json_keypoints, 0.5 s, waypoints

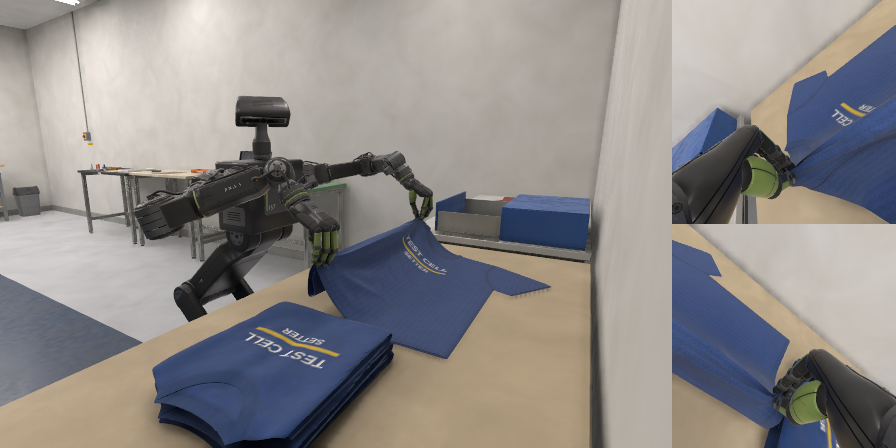R 505 -324 942, 3 0 -100, 100 1 3, 0, tips 14 36 125, 22 52 126, 4 51 126, -13 47 121, -27 49 109. L 506 293 943, 4 0 -100, -100 0 -4, 0, tips 16 -36 125, 22 -52 126, 4 -52 126, -13 -47 122, -28 -49 109. Base. Camera 984 -1020 1202, -53 82 -21, 84 54 0
{"right": {"points": [501.4, -323.6, 1061.7, 495.3, -323.7, 941.5, 515.4, -323.5, 942.1], "thumb": [14.5, 36.4, 124.7], "index": [22.3, 51.7, 126.1], "middle": [3.9, 51.2, 125.7], "ring": [-12.6, 47.3, 121.3], "little": [-27.2, 49.0, 109.1]}, "left": {"points": [500.6, 292.2, 1063.3, 495.4, 292.8, 943.0, 515.7, 292.7, 943.8], "thumb": [15.8, -36.4, 125.5], "index": [21.6, -51.8, 126.1], "middle": [4.2, -51.6, 125.9], "ring": [-12.5, -46.6, 122.1], "little": [-27.7, -48.7, 109.4]}, "base": [0.0, 0.0, 0.000]}

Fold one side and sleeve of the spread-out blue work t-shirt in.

{"right": {"points": [501.6, -324.3, 1078.7, 496.2, -324.0, 958.4, 516.2, -323.9, 959.2], "thumb": [19.3, 70.3, 108.1], "index": [19.2, 30.3, 116.0], "middle": [4.8, 41.1, 120.5], "ring": [-12.5, 47.2, 121.5], "little": [-27.6, 49.8, 109.1]}, "left": {"points": [501.1, 292.1, 1079.3, 496.3, 292.9, 958.9, 516.3, 292.9, 959.8], "thumb": [19.7, -73.8, 107.3], "index": [18.9, -31.6, 117.2], "middle": [4.9, -40.6, 119.9], "ring": [-12.5, -47.3, 121.9], "little": [-27.6, -48.6, 109.4]}}
